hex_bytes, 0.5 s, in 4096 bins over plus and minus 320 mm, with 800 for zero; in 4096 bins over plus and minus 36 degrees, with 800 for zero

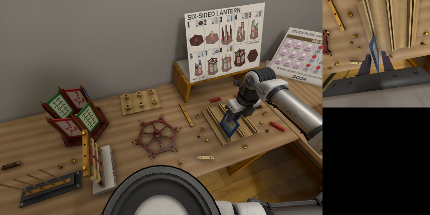R 307 538 358, 1 100 0, 95 0 32, 30. Base. Head 0 52. Camera 682, 0 79 62, 100 0 0

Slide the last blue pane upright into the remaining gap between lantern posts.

8027FD805800800800FF0800800800800800
